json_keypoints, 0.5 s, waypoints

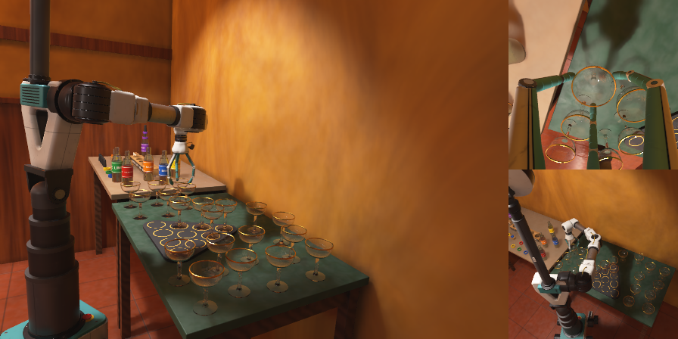R 647 21 107, 0 0 -100, -54 -84 0, 82, tips 0 -47 199, 42 24 200, -41 23 199. Base. Camera -574 -1139 534, 84 50 -20, 52 -85 7
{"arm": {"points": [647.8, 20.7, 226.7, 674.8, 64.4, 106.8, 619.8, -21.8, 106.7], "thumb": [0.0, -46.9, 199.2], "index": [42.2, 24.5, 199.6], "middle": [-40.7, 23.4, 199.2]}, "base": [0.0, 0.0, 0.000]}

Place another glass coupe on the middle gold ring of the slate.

{"arm": {"points": [648.2, 20.8, 236.2, 670.5, 57.1, 116.2, 624.8, -14.6, 116.2], "thumb": [0.0, -33.3, 198.1], "index": [24.9, 14.4, 197.6], "middle": [-24.1, 13.8, 197.1]}}
